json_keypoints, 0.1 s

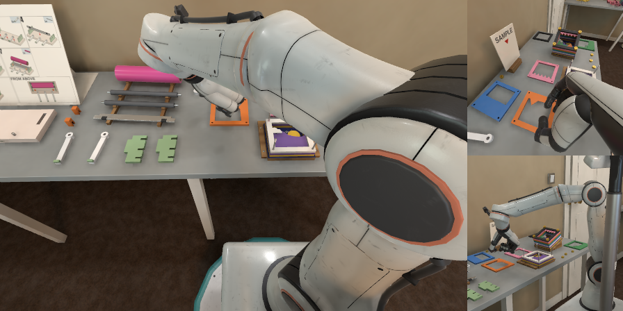R 556 197 877, 46 20 -86, 3 -98 -21, 9, tips 24 44 155, 25 88 156, 9 62 105, -14 57 94, -30 56 85. Base. Head 0 54. Camera 13 157 1329, 58 0 -81, 0 -100 0
{"arm": {"points": [500.1, 173.6, 980.7, 555.4, 211.7, 880.1, 556.3, 182.9, 874.1], "thumb": [24.5, 44.4, 154.9], "index": [25.1, 88.4, 156.5], "middle": [9.2, 61.9, 105.1], "ring": [-14.1, 57.2, 93.6], "little": [-30.5, 55.5, 84.8]}, "base": [0.0, 0.0, 0.000], "head": [-0.001, 0.949]}

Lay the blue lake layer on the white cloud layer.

{"arm": {"points": [554.5, 155.2, 974.2, 604.7, 187.9, 869.2, 604.5, 158.5, 864.2], "thumb": [24.5, 44.3, 154.9], "index": [25.1, 88.3, 156.4], "middle": [9.1, 62.0, 105.2], "ring": [-14.1, 57.3, 93.5], "little": [-29.9, 55.6, 84.1]}, "base": [0.0, 0.1, 0.000]}
